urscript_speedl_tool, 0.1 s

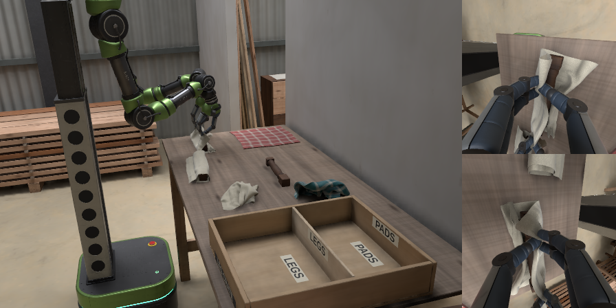R -157 600 1919, -38 92 -10, -89 -39 -24, 0, tips 0 -6 147, 12 6 148, -12 6 147. L -197 600 2068, -38 92 -10, 89 39 24, 0, tips 0 7 146, 12 -5 147, -12 -6 147. Base. Camera 685, -2 35 94, 100 4 0

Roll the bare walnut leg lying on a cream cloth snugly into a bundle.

speedl(in_tool([0.000, -0.049, 0.019, -0.13, 0.02, 0.00]), a=5) # right
rq_move(254) # right
set_thumb([0.000, 0.000, 0.000]) # right
set_index([0.000, 0.000, 0.000]) # right
set_middle([0.000, 0.000, 0.000]) # right
speedl(in_tool([0.000, 0.052, 0.025, 0.13, 0.01, -0.01]), a=5) # left
rq_move(255) # left
set_thumb([0.000, 0.000, 0.000]) # left
set_index([0.000, 0.000, 0.000]) # left
set_middle([0.000, 0.000, 0.000]) # left
set_base([0.000, 0.000, 0.00])
